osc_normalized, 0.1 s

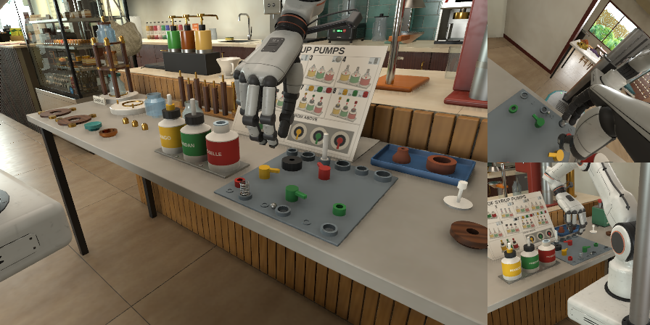R 541 -265 126, 0 2 -100, -100 6 0, 31, tips 22 40 176, 34 93 178, 9 93 178, -14 57 94, -30 56 85. Base. Camera 19 -576 338, 73 55 -41, 59 -81 -4

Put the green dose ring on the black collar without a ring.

[-0.015, -0.133, -0.045, 0.000, 0.000, 0.000, 0.53, 0.000, 0.000, 0.000, 0.000, 0.000, 0.000, 0.000, 0.000, 0.000, 0.000, 0.000, 0.000, 0.000, 0.000, 0.000, 0.000, 0.000, 0.000]
